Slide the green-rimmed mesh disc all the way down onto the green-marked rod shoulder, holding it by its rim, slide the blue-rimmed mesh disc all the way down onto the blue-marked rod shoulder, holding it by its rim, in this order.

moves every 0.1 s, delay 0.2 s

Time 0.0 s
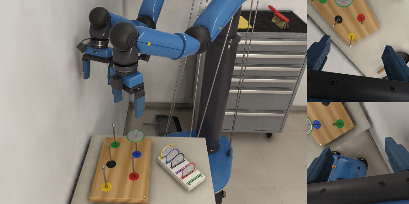C536 R446639479490597480407498538094e489613555 L479629423500600500568500426094e535595475

hold
L500500500500492500500
L500500500500478500500
L500499500500464500500
L500499501500454500500
L501499501500449500500
L501500500500447500500
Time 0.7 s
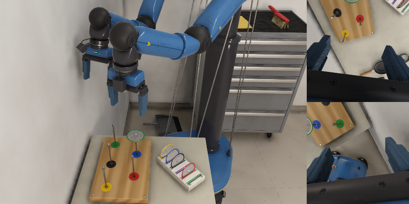C536 R446639479490597480407498538094e489613554 L479629423500600500595500468094e535595474

L500500500500446500500
L500500500500447500500
L500503502501458504500
L501508504503474509496
L502511506505485513500
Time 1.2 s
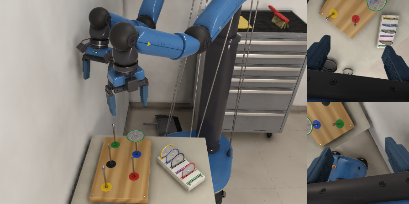C536 R446639479490597480407498538094e489613554 L479629423500600500584500554094e535595474

L501511506505491516500
R501499500 L500512506506494517500
L500513506507494517496
L500515507507494517500
L500516508507495517496
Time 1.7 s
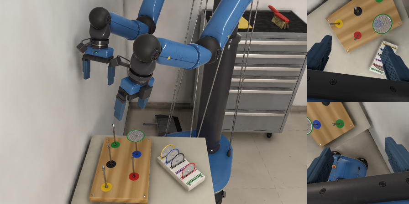C536 R446639479490597480407498538094e489613554 L480636427469595508565515575088e548608478

L500518510508495516500
L501521512509495516496
L502527514510494515500
L502534517512493513500
L503536519513491508500
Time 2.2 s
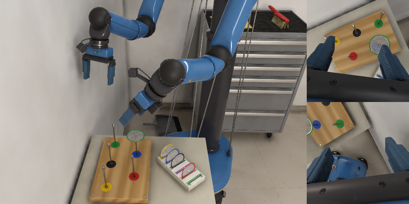C536 R446639479490597480407498538094e489613554 L480648432441578518551520584080e561619485

L504534520513489502500
L504529518512489499500
L503521514509491498500
L502512508505495498500
L501505503502498499500
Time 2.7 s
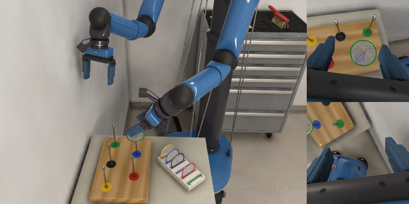C536 R446639479490597480407498538094e489613554 L481665442433571522533502594080e568625494

hold
hold
L500500501500500500497
L499505503
L497512506
L497519507
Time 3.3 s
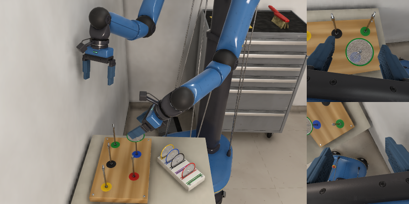C536 R446639479490597480407498538094e489613554 L482666443433571522531500595080e568626494

L497522507
L498522505
L499519502
L500514501
L500509501
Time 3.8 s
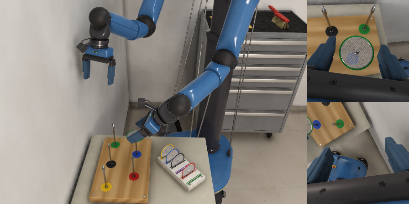C536 R446639479490597480407498538094e489613554 L480677446433571522531500595077e568626496

hold
L500500500
L500500500499500500496
hold
hold
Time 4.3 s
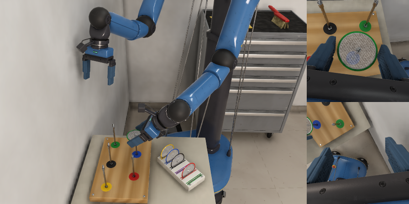C536 R446639479490597480407498538094e489613554 L480681446433571522531500595077e568626495

hold
L501499500500500500496
hold
L500500500500500500496
hold
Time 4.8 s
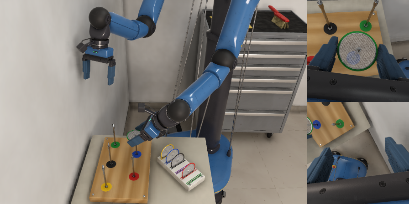C536 R446639479490597480407498538094e489613554 L480681446433571522531501595070e568626496

L500500500500500500496
hold
hold
hold
L500493500
L500484500
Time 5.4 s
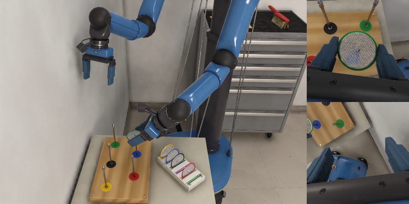C536 R446639479490597480407498538094e489613554 L480681446433571522531500595068e568626496

L498477501
L495474503
L488479508
L480487513
L471494517
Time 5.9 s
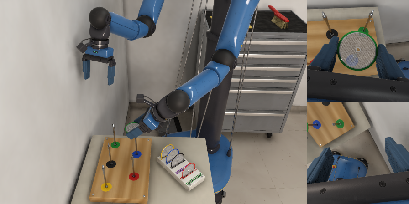C536 R446639479490597480407498538094e489613554 L477670448433571522531500595068e567626497

L465498521
L466501520
L472503517
L481510512
L489515507
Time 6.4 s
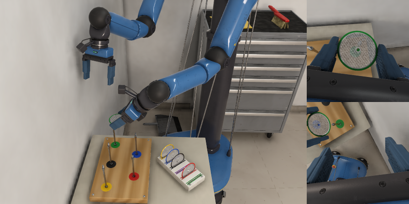C536 R446639479490597480407498538094e489613554 L460669458433571522531500595068e560624498

L495515503
L499513501
hold
L501501500
hold
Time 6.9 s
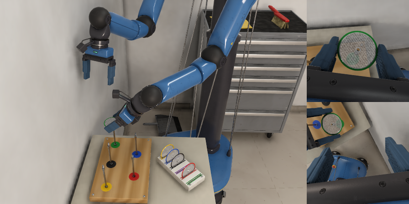C536 R446639479490597480407498538094e489613554 L457676460433571522531500595068e558623498

hold
L500501500
L500502500
L500503500
L500504500
L500505500
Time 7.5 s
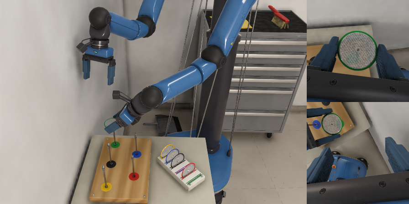C536 R446639479490597480407498538094e489613554 L457677460433571522531500595068e558623497

L500506500
L500507500
L500506500
hold
hold
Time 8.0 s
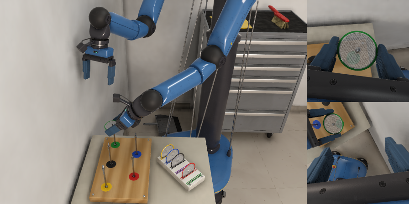C536 R446639479490597480407498538094e489613554 L457681460433571522531500595068e557623497

L500501500500500500519
hold
hold
L500500500
hold
hold
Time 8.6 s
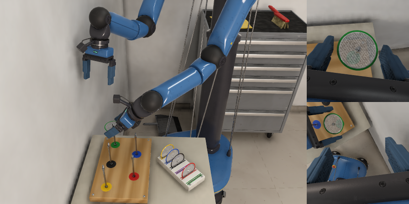C536 R446639479490597480407498538094e489613554 L457681460433571522531500595087e557623497

hold
hold
L500490500
L501479500499500499500
L503474499494501495500
L506473498490502492500
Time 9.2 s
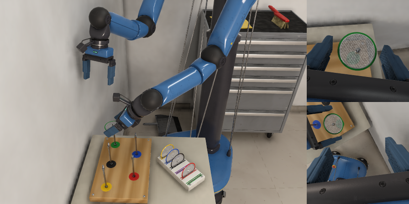C536 R446639479490597480407498538094e489613554 L458677459433571521531501595087e558623498

L513478496488503490500
L521487493487503489500
L526495490487503488500
L529500489487503487500
L530501489487504487500
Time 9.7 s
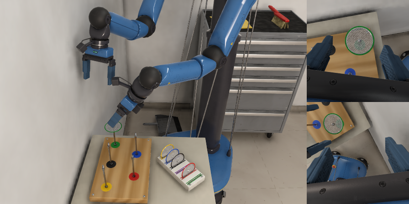C536 R446639479490597480407498538094e489613554 L465667457447584508536515592087e559625500

L530501489488504487500
L530502489488504486500
L529502489488504485500
L529501490489505485500
L530501490489505485500
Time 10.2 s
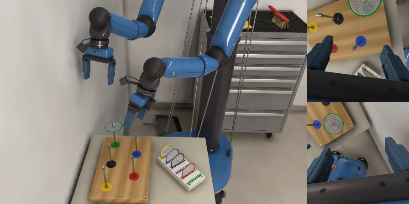C536 R446639479490597480407498538094e489613554 L481668451469595489548525584087e562627504

L530502489489504485500
L530501489490504484500
L529501490491505484500
L529501490491505484500
L529503490491504484500
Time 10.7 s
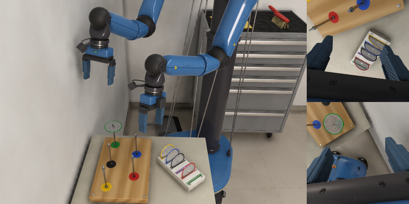C536 R446639479490597480407498538094e489613554 L499668444498595470564525573087e565628507

L528506490492504483500
L526511491493503483500
L523516492493503483500
L519521494493504483500
L514525495494503483500
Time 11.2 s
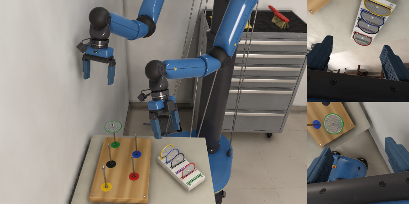C536 R446639479490597480407498538094e489613554 L514673439524586456575513565087e566629509

L509528497495502485500
L504528499496502489500
L501524500
L500518500
L500510500500500500500
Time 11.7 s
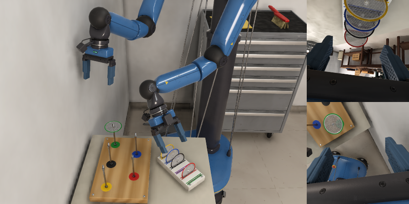C536 R446639479490597480407498538094e489613554 L519688437541574448579499561087e562627508

hold
hold
hold
L500507501500500500496
L500514502
L500518501500501501500
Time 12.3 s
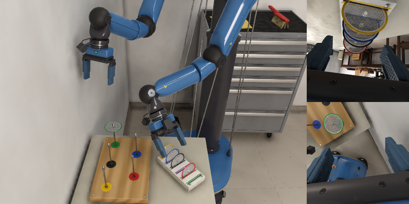C536 R446639479490597480407498538094e489613554 L519690437541574447579499561087e561627507

L500518500
L500515500500500500496
L499510501
L500505501
hold
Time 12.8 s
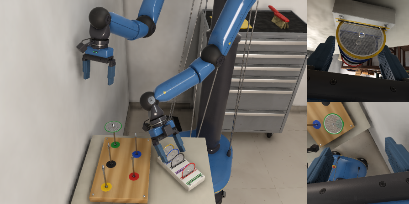C536 R446639479490597480407498538094e489613554 L519699437541574447579500561079e558626506

hold
L500499500500500501496
hold
L500500500500500500496
hold
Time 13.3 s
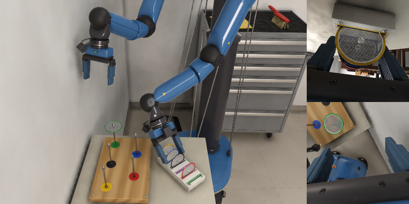C536 R446639479490597480407498538094e489613554 L518701438541575447579500561075e558626506

L500499500500500500496
hold
L500500501500500500496
hold
L500500500
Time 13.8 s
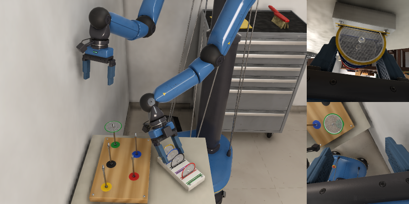C536 R446639479490597480407498538094e489613554 L518700437541575447579500561068e558626506

hold
hold
L500492501
L500484501
L500477501
L499472501499500501500
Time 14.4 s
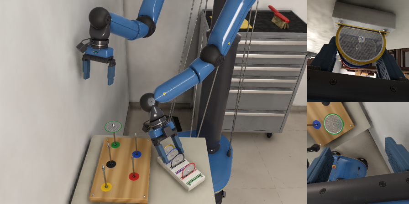C536 R446639479490597480407498538094e489613554 L518698438540575447579500561068e560627507

L499474502498498507500
L499479501498496513500
L499482500498495516500
L499484500498495516500
L499485501498494517500
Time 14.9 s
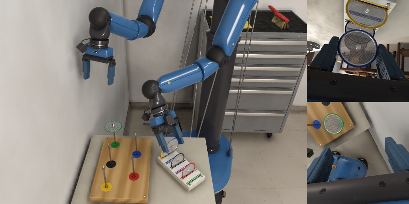C536 R446639479490597480407498538094e489613554 L518685438532579447576513564068e568630511

L498485501498494517500
L497485500499494517500
L496485500500494517500
L495485500501494517500
L495486501502494517500
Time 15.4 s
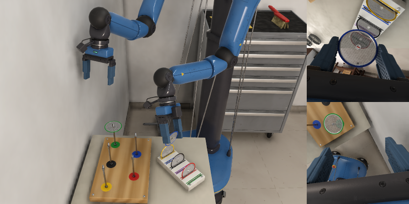C536 R446639479490597480407498538094e489613554 L516677438511584447560537571068e576632515

L493486501502494516500
L491488501502494516500
L488490502503494517500
L486492503504494517500
L485494503505494516500
